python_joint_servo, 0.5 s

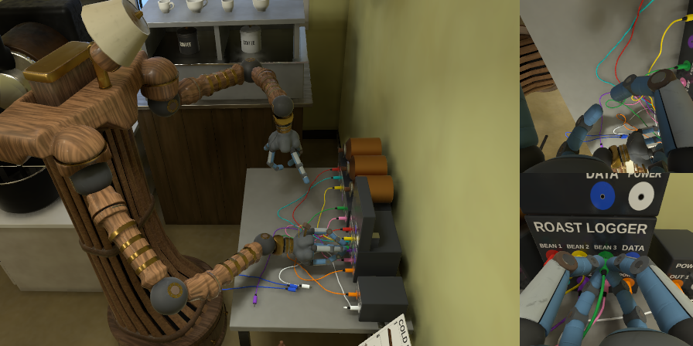R joints 36 61 -108 96 -34 -50 -124, 861 10 111, 94 31 -12, 14 -70 -70, 8, tips 0 -18 179, 13 0 179, 0 10 178, -14 1 178. L joints 64 86 -85 124 88 -93 -71, 574 283 221, 5 -4 -100, 64 77 0, 24, tips 0 22 163, 146 0 157, 0 -22 163, -146 0 158. Torso joints 351. Base. Camera 950 -1029 1328, -27 72 -64, 95 31 -5
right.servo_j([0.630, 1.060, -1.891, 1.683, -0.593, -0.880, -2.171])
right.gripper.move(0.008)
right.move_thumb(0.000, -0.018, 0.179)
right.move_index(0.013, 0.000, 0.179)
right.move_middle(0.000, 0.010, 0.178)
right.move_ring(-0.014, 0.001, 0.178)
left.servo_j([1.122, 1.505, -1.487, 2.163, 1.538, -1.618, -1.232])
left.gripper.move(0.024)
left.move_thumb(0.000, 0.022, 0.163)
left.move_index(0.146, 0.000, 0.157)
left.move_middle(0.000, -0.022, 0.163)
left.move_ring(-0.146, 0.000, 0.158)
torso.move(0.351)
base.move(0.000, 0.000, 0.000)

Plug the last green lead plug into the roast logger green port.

right.servo_j([0.614, 1.056, -1.884, 1.649, -0.601, -0.864, -2.157])
right.gripper.move(0.000)
right.move_thumb(0.000, -0.007, 0.173)
right.move_index(-0.004, 0.000, 0.169)
right.move_middle(0.000, -0.005, 0.169)
right.move_ring(0.002, 0.000, 0.169)
left.servo_j([1.121, 1.505, -1.487, 2.162, 1.538, -1.618, -1.232])
left.move_middle(0.000, -0.021, 0.164)
